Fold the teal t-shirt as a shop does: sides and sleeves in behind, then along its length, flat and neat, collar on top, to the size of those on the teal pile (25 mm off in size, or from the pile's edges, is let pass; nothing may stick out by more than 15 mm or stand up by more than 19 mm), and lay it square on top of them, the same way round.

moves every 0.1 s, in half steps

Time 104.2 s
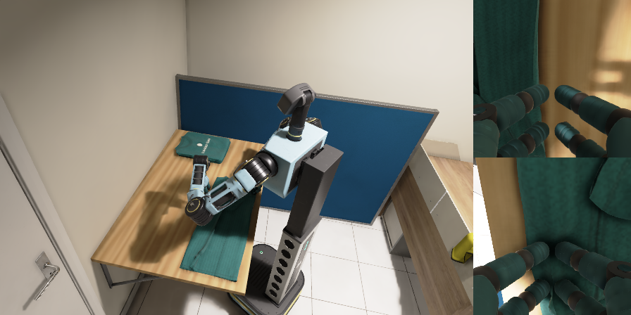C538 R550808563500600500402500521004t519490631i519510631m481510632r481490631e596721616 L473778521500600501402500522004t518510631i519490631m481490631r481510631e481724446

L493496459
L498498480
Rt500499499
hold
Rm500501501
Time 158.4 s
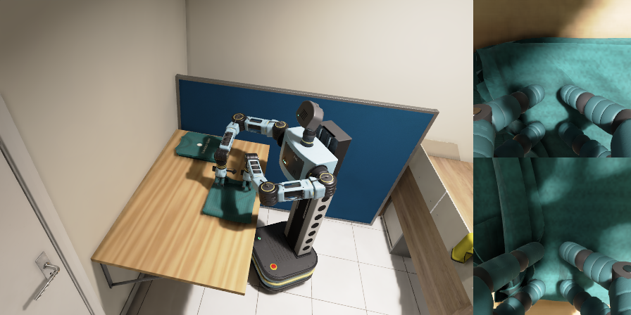C538 R499803571500600500482500402012t519486631i519514631m481514631r481486631e523736642 L540803567500600500482500402012t519514631i519486631m481486631r481514631e558740493

R508500527 L506500521
R506500525 L508500521
R506500525 L508500521
R506500521 L506500519
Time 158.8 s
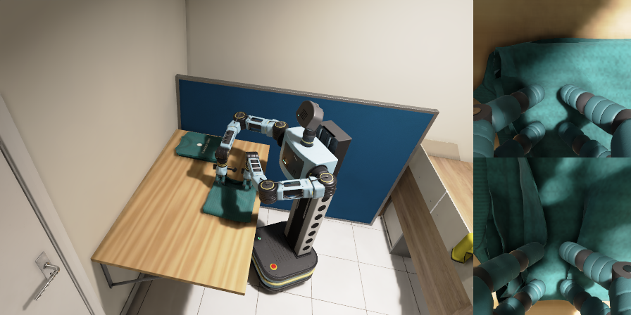C538 R499803575500600500482500402012t519486631i519514631m481515631r481486631e525735646 L541803570500600500482500402012t519514631i519486631m481486631r481514631e558741496

R507498515 L505498512
hold
hold
Rm500499499 L502500498
hold
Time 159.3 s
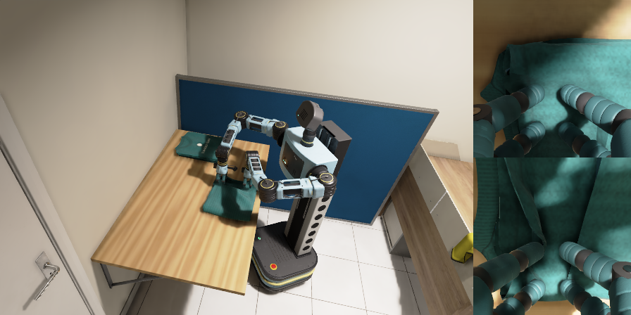C538 R500803577500600500482500402012t519486631i519514631m481515631r481486631e526735648 L541803572500600500482500402012t519514631i519486631m481486631r481514631e558741498

hold
Rm500498500
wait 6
R505498508m500499499 L504498504
R511498517 L503498510
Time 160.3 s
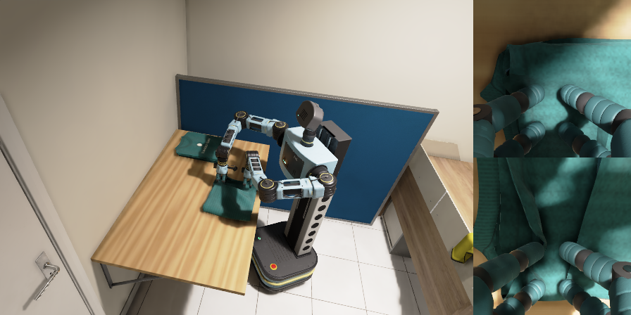C538 R500803578500600500482500402012t519486631i519514631m481514631r481486631e527735648 L541803572500600500482500402012t519514631i519486631m481486631r481514631e558741498

R512498523 L505498514
R512498527 L505498516
R512498527m500501500 L507498517
R512498527 L507500517
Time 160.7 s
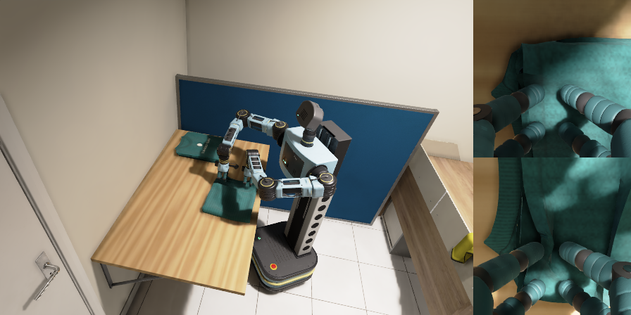C538 R502803582500600500482500402012t519486631i519514631m481513630r481486631e529734652 L542803575500600500482500402012t519514631i519486631m481486631r481514631e558741501

R512498527 L507500517
R510500529 L507500517
R510500529 L507498517
R508502527 L505498514
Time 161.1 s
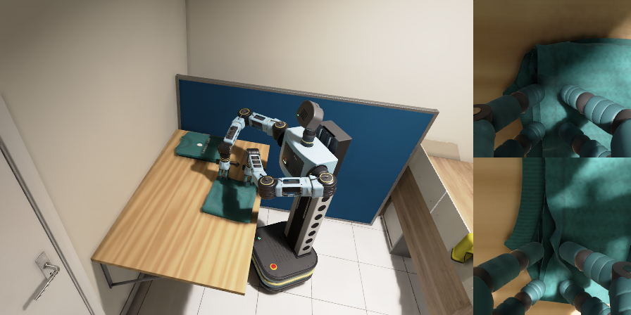C538 R503803587500600500482500402012t519486631i519514631m481514631r481486631e533734656 L542803578500600500482500402012t519514631i519486631m481486631r481514631e558741504

R507500517
hold
hold
hold
R503484506t500494500i500507500m500506500r500494500 L506486502t500506500i500494500m500494500r500507500
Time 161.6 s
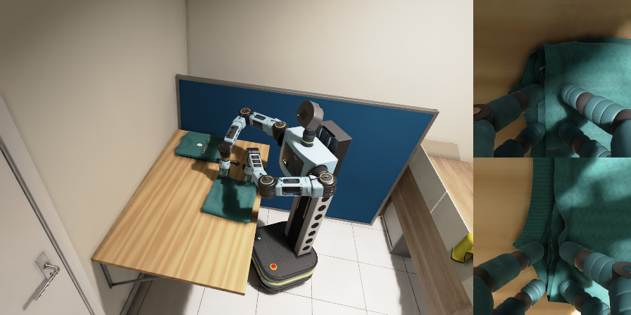C538 R504803589500600500482500402012t519486631i519514631m481514631r481486631e534734657 L542803579500600500482500402012t519514631i519486631m481486631r481514631e558741505

R503470510t500486500i500514500m500514500r500486500 L509470507t500514500i500486500m500486500r500514500
R501456508i500513500 L510456505r500513500
R498450498m500509500 L508450497
R492446477 L504448476
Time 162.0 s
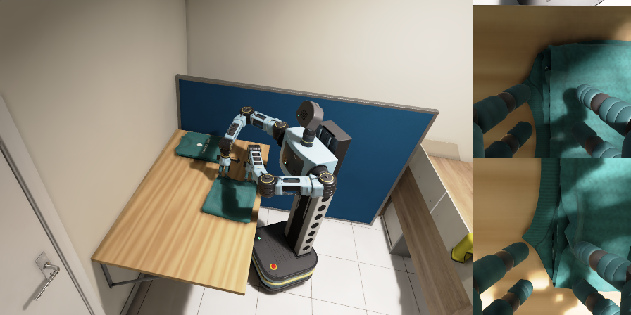C538 R504797590500600500482500402038t519473631i519526631m481527631r481474631e535732659 L543797580500600500482500402037t519527631i519474631m481474631r481526631e557738505

R488446455e468486469 L502446456
R481450434e454486450 L497450436
R481458420 L494458423
R479468416 L493468417
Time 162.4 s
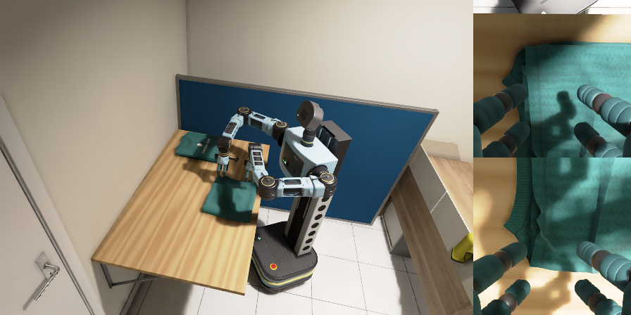C538 R500789581500600500482500402040t519472631i519528631m481528631r481472631e529730652 L543789571500600500482500402040t519528631i519472631m481472631r481528631e557735495

R479478414 L493478415
R479484412 L493484415
R479488412 L491488413
R480488410 L491490411
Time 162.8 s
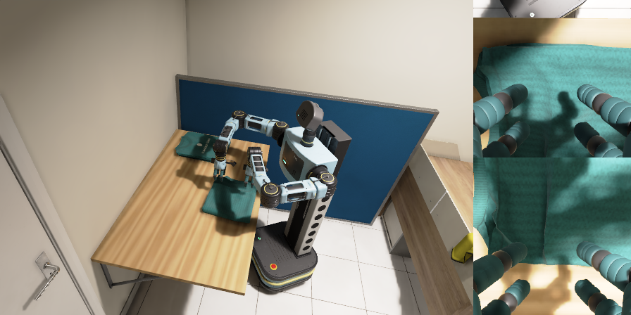C538 R497786566500600500482500402040t519472631i519528631m481528631r481472631e521730638 L541786557500600501482500402040t519528631i519472631m481472631r481528631e559734482

R482490408 L492490409
R482490406 L491492411
R482492408e478494408 L491492411
R481494412e484490410 L489494415
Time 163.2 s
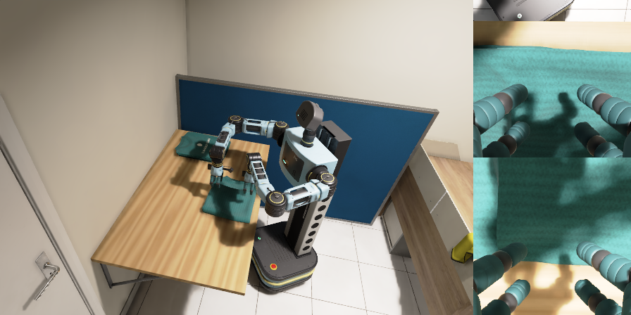C538 R493784550501600500482501402040t519472631i519528631m481528631r481472631e516730623 L539784541500600501482500402040t519528631i519472631m481472631r481528631e564733469

R483496416e489494413 L491496417
R486496423 L490498423
R488498429 L492498429
R489498439 L493498439
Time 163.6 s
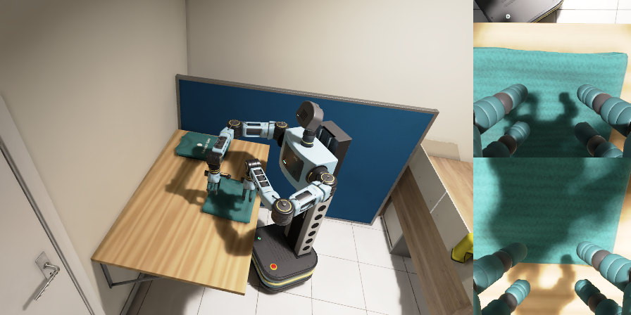C538 R490784536501600500482501402040t519472631i519528631m481528631r481472631e515729609 L537784527500600500482500402040t519528631i519472631m481472631r481528631e570732458

R490498449 L494498449
R495498467 L497498468
hold
hold
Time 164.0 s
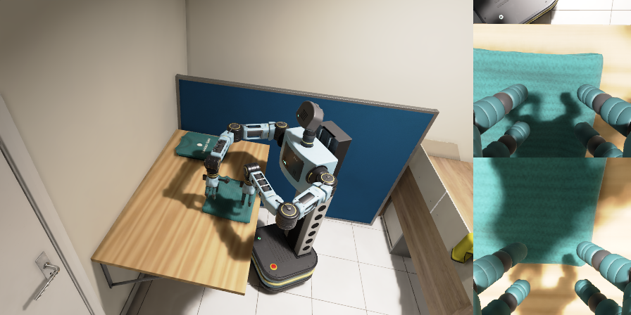C538 R489784529500600500482500402040t519472631i519528631m481528631r481472631e515729601 L537784521500600500482500402040t519528631i519472631m481472631r481528631e574732454

hold
hold
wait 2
L502500502
hold
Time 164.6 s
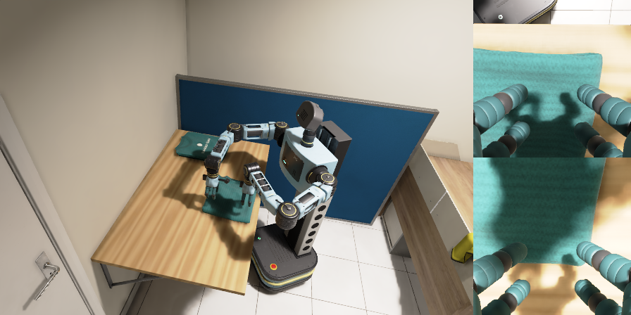C538 R489784529500600500482500402040t519472631i519528631m481528631r481472631e515729602 L536784521500600500482500402040t519528631i519472631m481472631r481528631e574732454

hold
hold
R500506500 L501504494
R500514500 L499512486
R502522498 L498520480
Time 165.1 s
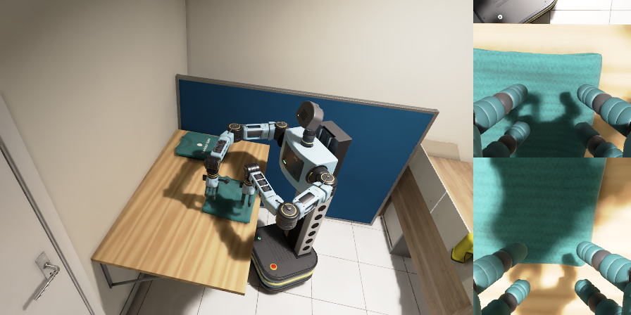C538 R488785529500600500482500402040t519472631i519528631m481528631r481472631e515729601 L536784520500600500482500402040t519528631i519472631m481472631r481528631e574733454

R502528496 L498526476
R502534494 L496530474
R502538494 L496534472
R502540496 L496538472
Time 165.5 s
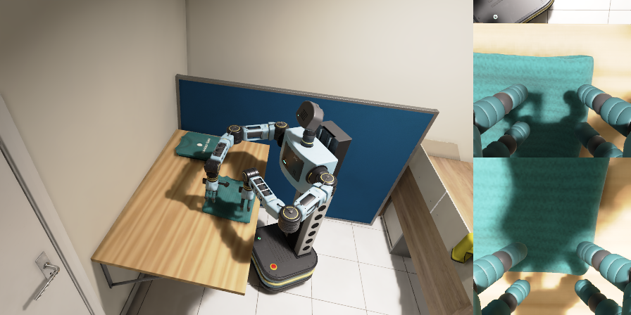C538 R488790529500600500482500402040t519472631i519528631m481528631r481472631e515732600 L535789516500600500482500402040t519528631i519472631m481472631r481528631e577735451

R500540496 L498540474
R500540496 L498540480
R502540496 L500540482
R502536498 L499540486
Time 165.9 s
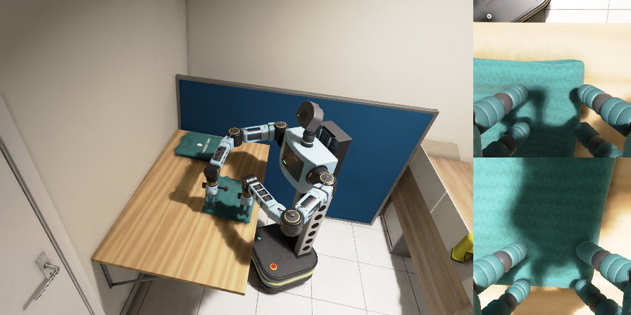C538 R488797528500600500482500402040t519472631i519528631m481528631r481472631e516735599 L535797511500600500482500402040t519528631i519472631m481472631r481528631e579738449

R502534500 L499538488
R500528500 L501532494
R502524498 L500528496
R502518498e503502492 L502520496
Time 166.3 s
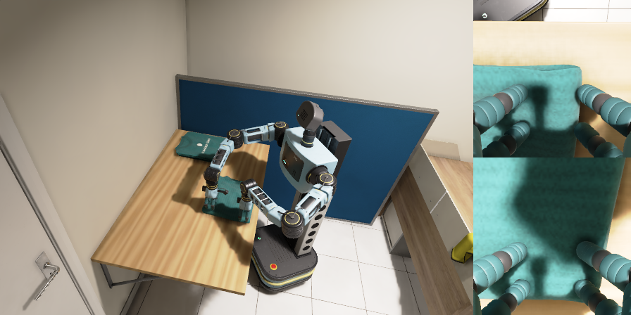C538 R488803527500600500482500402040t519472631i519528631m481528631r481472631e516738598 L534803510500600500482500402040t519528631i519472631m481472631r481528631e580740449

R502514498 L502516496
R501506492 L500508496
R499504488 L500504496
R497500484 L499500494
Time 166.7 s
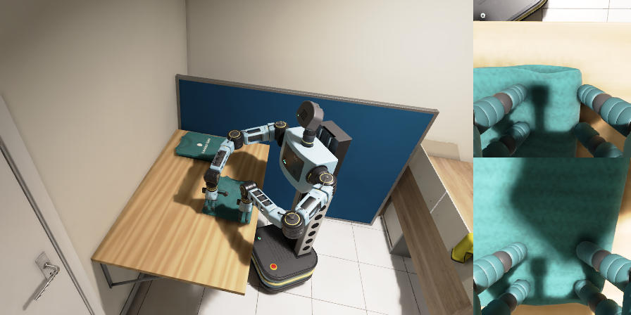C538 R488805526500600500482500402040t519472631i519528631m481528631r481472631e517738596 L534805509500600500482500402040t519528631i519472631m481472631r481528631e581741449

R498500480 L499498492
R498498478 L499498492
R498498478m500500501 L501498492
R498498478 L501498492
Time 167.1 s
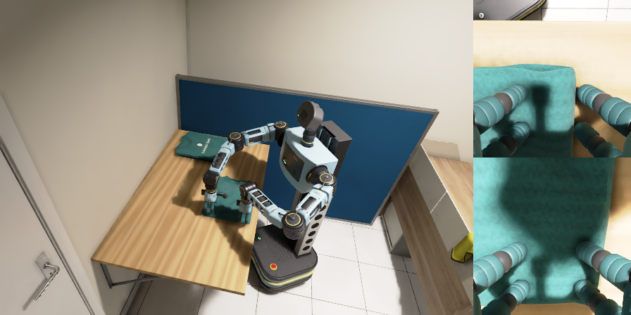C538 R487805522500600500482500402040t519472631i519528631m481528631r481472631e518738592 L534805507500600500482500402040t519528631i519472631m481472631r481528631e581741448

R498498480 L501498492
R498500482m500501500 L499500492
R498498482 L499500492
hold
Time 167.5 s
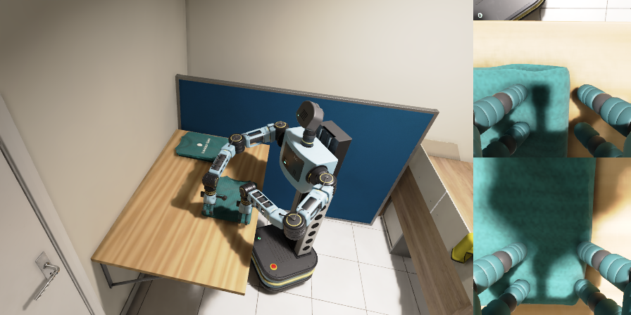C538 R487805519500600500482500402040t519472631i519528631m481528631r481472631e519738587 L534805506500600500482500402040t519528631i519472631m481472631r481528631e582740447

hold
hold
hold
R502500498 L502500498
R501500492 L501502494
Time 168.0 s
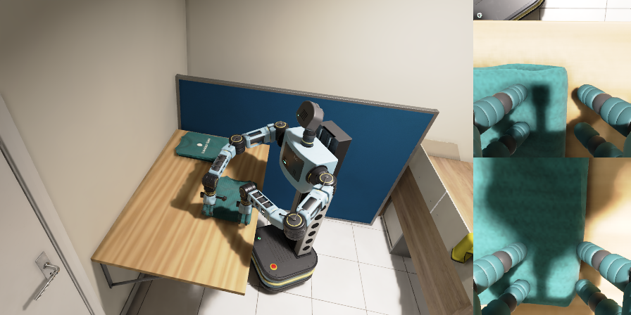C538 R486805518500600500482500402040t519472631i519528631m481528631r481472631e520738586 L534805505500600500482500402040t519528631i519472631m481472631r481528631e582740447

R499500488 L501502490
R499498486 L499502488
R499498486 L499500488
R499498486 L499500488
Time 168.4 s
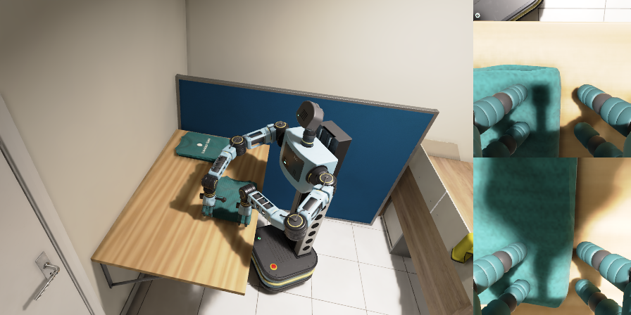C538 R486805515500600500482500402040t519472631i519528631m481528631r481472631e521738583 L533805503500600500482500402040t519528631i519472631m481472631r481528631e583740446

R499500486 L499498488
R499500486 L499498486
R499498486 L497498486
R499498486 L499500488
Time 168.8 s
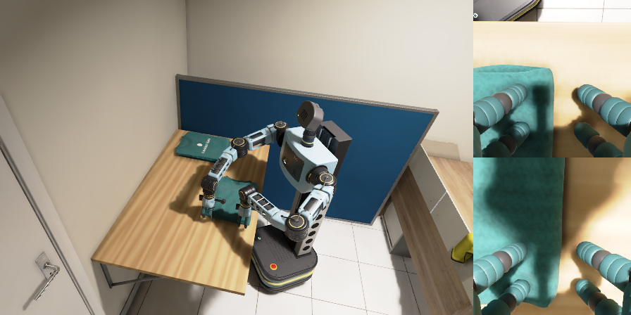C538 R486805512500600500482500402040t519472631i519528631m481528631r481472631e523739578 L533805501500600500482500402040t519528631i519472631m481472631r481528631e585740445

R499498488 L499500490
R501500490 L499500490
R501500494
hold
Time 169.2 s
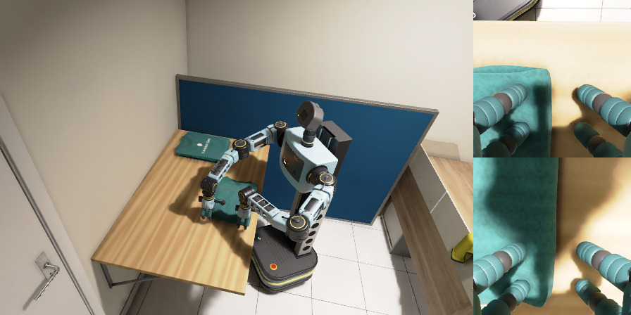C538 R485805510500600500482500402040t519472631i519528631m481528631r481472631e525738575 L533805499500600500482500402040t519528631i519472631m481472631r481528631e585740445

hold
Li500501500
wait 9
R503498506 L503498506 B501501500
R507498513 L505498512 B503504500
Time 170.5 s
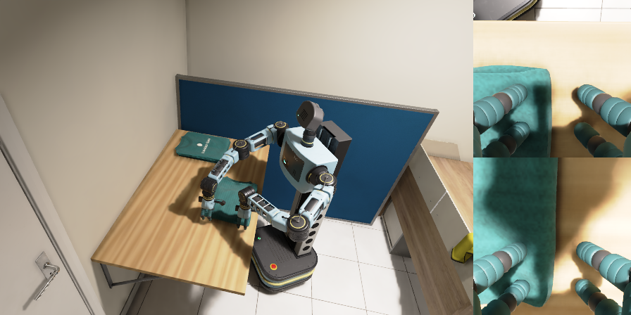C538 R485805510500600500482500402040t519472631i519528631m481528631r481472631e525739574 L533805499500600500482500402040t519528631i519472631m481472631r481528631e585740445

R508498519 L508500519 B506506500
R510500525 L510500523i500501500 B508508500
R512500529 L512500527 B509510500
R515500533 L513500531 B509511500
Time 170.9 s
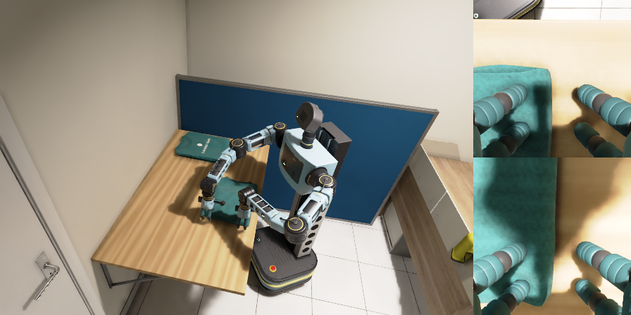C538 R485805510500600500482500402040t519472631i519528631m481528631r481472631e520739577 L532805498500600500482500402040t519528631i519472631m481472631r481528631e582740442

R517498534 L515500531 B509511500
R517498534 L515500533 B509510500
R513498533 L513498531 B509509500
R512500529 L512498527 B507508500
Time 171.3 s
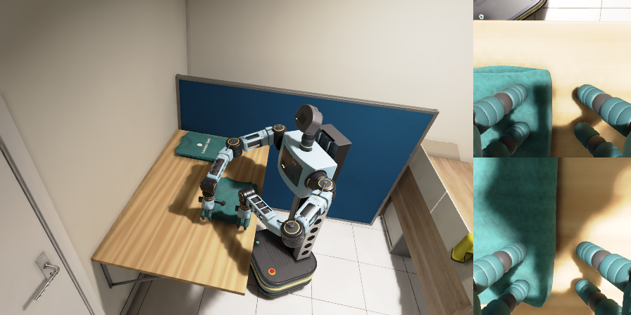C538 R485805509500600500482500402040t519472631i519528631m481528631r481472631e515739580 L532805498500600500482500402040t519528631i519472631m481472631r481528631e578741438

R508500523e492494521 L510498521 B505506500
R509498515 L509500515 B503503500
hold
hold
